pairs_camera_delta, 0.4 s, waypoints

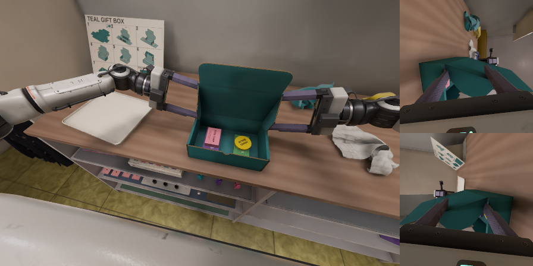R 219 -62 457, -90 -5 43, 26 73 63, 99. L 4 -100 487, 95 27 17, 31 -64 -71, 99. Base. Head 11 52. Camera 462, 0 -62 -78

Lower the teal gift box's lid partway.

R: position x=-1 y=+22 z=-13 rotation rx=+22.5 ry=+4.1 rz=-3.4 grip=+1 | L: position x=-9 y=+22 z=-12 rotation rx=+22.7 ry=+3.9 rz=-2.9 grip=+1 | base forward=+0 left=+0 turn_left=+0.0 | head pan=+0.1 tilt=-0.2
